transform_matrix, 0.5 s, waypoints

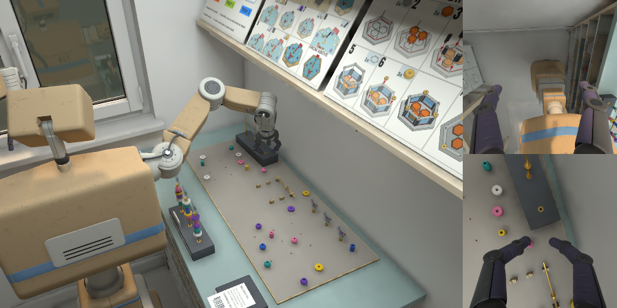R 223 -748 107, 35 -21 -91, -33 -94 9, 30, tips 0 -24 146, 0 23 146. L 398 98 320, 0 0 -100, 0 -100 0, 126, tips 0 75 146, 0 -74 147. Base. Camera -953 -87 1001, 77 -32 -56, -42 -91 -5
right matrix: 0.878 -0.328 0.348 0.223 -0.266 -0.940 -0.213 -0.748 0.397 0.095 -0.913 0.107; gripper: 0.030; thumb: 0.000 -0.024 0.146; index: 0.000 0.023 0.146
left matrix: 1.000 -0.001 -0.002 0.398 -0.001 -1.000 0.003 0.098 -0.002 -0.003 -1.000 0.320; gripper: 0.126; thumb: 0.000 0.075 0.146; index: 0.000 -0.074 0.147
base: 0.000 0.000 0.000

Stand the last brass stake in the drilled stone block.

right matrix: 0.971 -0.124 -0.205 0.112 -0.157 -0.976 -0.153 -0.746 -0.181 0.180 -0.967 0.091; gripper: 0.031; index: 0.000 0.024 0.147
left matrix: 1.000 -0.001 -0.003 0.397 -0.001 -1.000 0.003 0.098 -0.003 -0.003 -1.000 0.320
